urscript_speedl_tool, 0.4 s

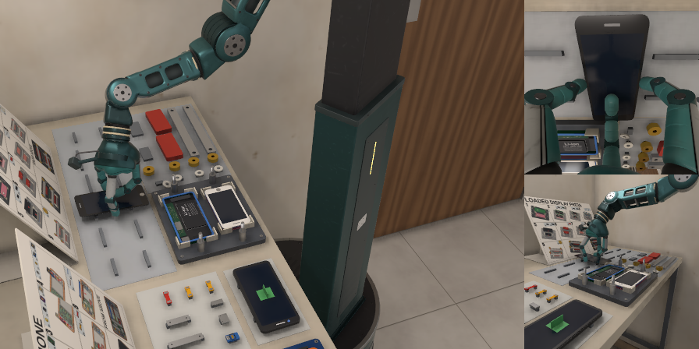R -290 1004 1140, 0 100 0, 14 0 99, 61, tips 0 -50 152, 48 27 153, 9 -5 134. Base. Camera 1030, 2 63 77, 100 -3 0

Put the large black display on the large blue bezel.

speedl(in_tool([-0.001, 0.001, -0.049, 0.00, 0.00, -0.02]), a=5)
rq_move(154)
set_thumb([0.000, 0.000, 0.000])
set_index([0.000, 0.000, 0.000])
set_middle([0.000, 0.000, 0.000])
set_base([0.000, 0.000, 0.000])
